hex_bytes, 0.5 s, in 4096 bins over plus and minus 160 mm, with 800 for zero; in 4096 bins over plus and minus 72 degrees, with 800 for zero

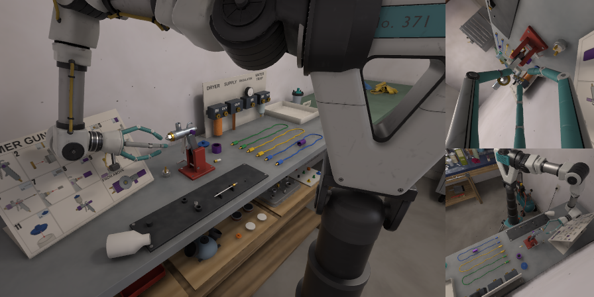R -227 374 752, 70 37 61, -71 23 67, 41, tips 0 -26 199, 23 13 199, -23 13 200. Base. Camera 530, -1 46 89, 100 2 0

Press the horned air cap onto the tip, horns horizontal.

9109B595380DB4F97BC49800800800800800800800800800800800800
